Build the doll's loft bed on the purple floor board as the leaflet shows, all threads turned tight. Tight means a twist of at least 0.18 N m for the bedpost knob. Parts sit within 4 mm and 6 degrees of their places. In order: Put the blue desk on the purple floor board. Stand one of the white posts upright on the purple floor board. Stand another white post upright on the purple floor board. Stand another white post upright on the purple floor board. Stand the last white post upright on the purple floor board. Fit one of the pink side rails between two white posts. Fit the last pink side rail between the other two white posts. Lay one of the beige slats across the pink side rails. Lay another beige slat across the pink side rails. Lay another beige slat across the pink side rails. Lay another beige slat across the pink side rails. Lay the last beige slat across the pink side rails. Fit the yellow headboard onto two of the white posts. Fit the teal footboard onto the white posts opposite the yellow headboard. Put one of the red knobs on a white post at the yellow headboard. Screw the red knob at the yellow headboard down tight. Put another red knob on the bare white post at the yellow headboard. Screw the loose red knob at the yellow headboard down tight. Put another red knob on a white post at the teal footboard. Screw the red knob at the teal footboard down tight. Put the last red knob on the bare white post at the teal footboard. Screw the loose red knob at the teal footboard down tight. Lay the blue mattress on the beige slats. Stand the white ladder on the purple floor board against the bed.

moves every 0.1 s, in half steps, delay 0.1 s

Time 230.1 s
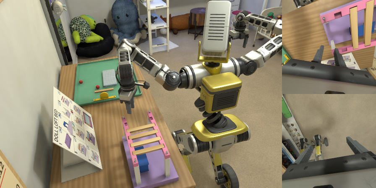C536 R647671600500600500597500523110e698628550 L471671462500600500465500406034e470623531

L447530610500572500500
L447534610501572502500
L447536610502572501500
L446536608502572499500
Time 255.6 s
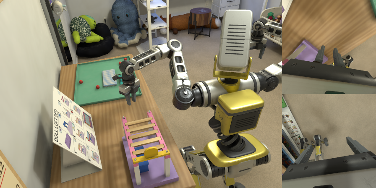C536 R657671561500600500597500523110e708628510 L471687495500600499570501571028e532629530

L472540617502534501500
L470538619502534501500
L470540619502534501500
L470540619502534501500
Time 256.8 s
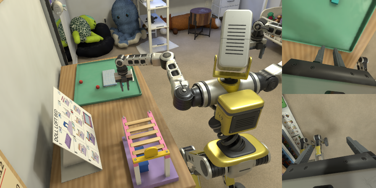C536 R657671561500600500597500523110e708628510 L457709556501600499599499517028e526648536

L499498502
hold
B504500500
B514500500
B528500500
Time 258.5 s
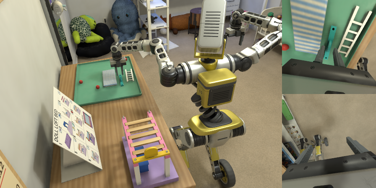C536 R645671611500600500597500523110e695628561 L444709606500600499598500517028e513648585

hold
hold
hold
L501500498
L503500497
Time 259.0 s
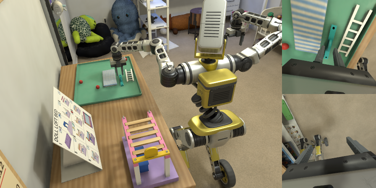C536 R645671610500600500597500523110e696628560 L445709605500600500598500517028e513648585

hold
L502498499
hold
hold
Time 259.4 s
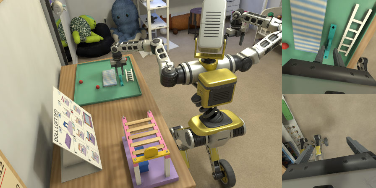C536 R645671611500600500597500523110e696628560 L445709605500600500598500517028e514648585

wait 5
L501502498
hold
hold
hold
L499510498
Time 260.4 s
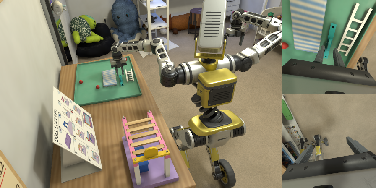C536 R645671611500600500597500523110e696628561 L445709604500600500598500517028e514648585

L499520498
L498530501501500502500
L498534501
L500530500
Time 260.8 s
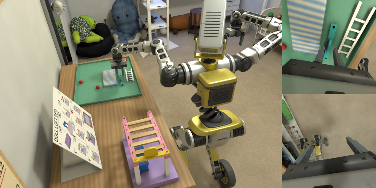C536 R645671611500600500597500523110e696628561 L445713604500600500598500517028e514650585

L499520498
hold
L500502500
hold
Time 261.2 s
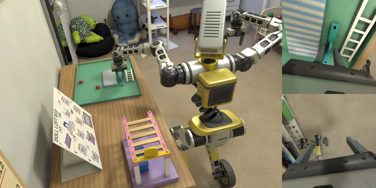C536 R645671611500600500597500523110e696628561 L445717604499600500598501517028e514653586

hold
L500500500500500500472
hold
hold
hold
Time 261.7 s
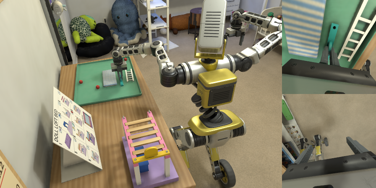C536 R645671611500600500597500523110e696628561 L445717604499600500598501517007e514653586

hold
hold
L500478500
L503456495
L507444475500492500500
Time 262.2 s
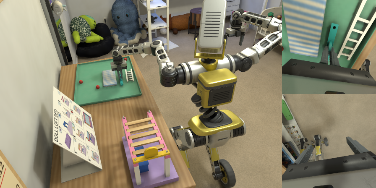C536 R645671611500600500597500523110e696628561 L445716604500600500598500517007e514652586

L512442449499484498500
L517450418499474498500
L523460395500466500500
L528464383500464500500
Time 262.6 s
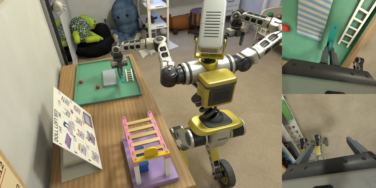C536 R645671611500600500597500523110e696628561 L448703590500600501595500532007e519645585

L528464381498462499500
L528466381498462499500
L528466381498462499500
L528466381498462499500
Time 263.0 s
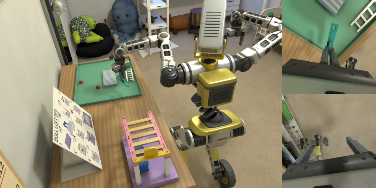C536 R645671611500600500597500523110e696628561 L454695564500600501582500558007e524639584

L524466382499462498500e480464487
L515464381500462500500e461460482
L506462379498460501500e443462477
L498464380498460499500
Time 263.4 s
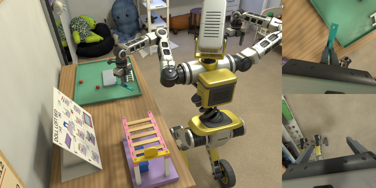C536 R645671611500600500597500523110e696628561 L459687538500600501561499579007e519631580

L494466379498462499500
L501466377498464499500
L511466376498464501500
L525468378498466501500
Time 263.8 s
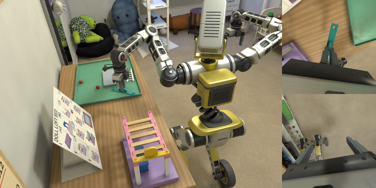C536 R645671611500600500597500523110e696628561 L459679512500600501537499593007e503622572

L536470383498466499500
L551468389498466499500
L560466393498464499500
L555466390498464499500
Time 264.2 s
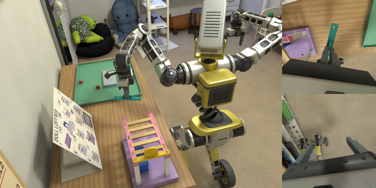C536 R645671611500600500597500523110e696628561 L467673490500600501515499599007e490613558

L542466388498464499500
L530472397498468499500
L523482414498472499500
L513494438498480499500
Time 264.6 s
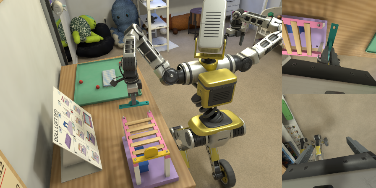C536 R645671610500600500597500523110e696628561 L477666468500600501488499599007e481606539

L508506458498488499500
L503510476498494499500
L501508489498496501500
hold
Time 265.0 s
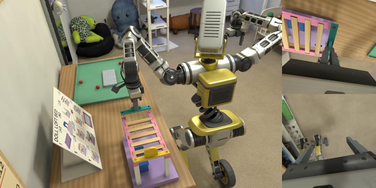C536 R645671611500600500597500523110e696628561 L479667458500600500477500597007e477606529

hold
hold
L500500500
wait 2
L500506500500502500500
L502510501
L502512501
